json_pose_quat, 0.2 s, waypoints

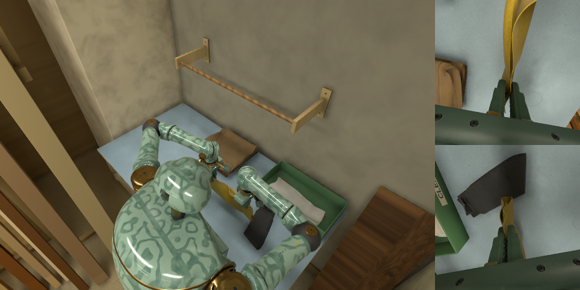R 390 42 158, 7 1 -100, -99 -10 -7, 3. L 364 254 159, 6 2 -100, -99 -11 -6, 9. Base. Camera -81 -388 1158, 42 57 -70, 79 -62 -2
{"right": {"position": [0.390, 0.042, 0.158], "rotation": [0.025, -0.742, 0.669, -0.021], "gripper": 0.003}, "left": {"position": [0.364, 0.254, 0.159], "rotation": [0.027, -0.746, 0.666, -0.018], "gripper": 0.009}, "base": [0.000, 0.000, 0.000]}

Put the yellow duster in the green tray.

{"right": {"position": [0.419, 0.015, 0.168], "rotation": [0.035, -0.742, 0.669, -0.030], "gripper": 0.001}, "left": {"position": [0.394, 0.228, 0.167], "rotation": [0.037, -0.745, 0.665, -0.027], "gripper": 0.006}, "base": [0.000, -0.001, -0.001]}
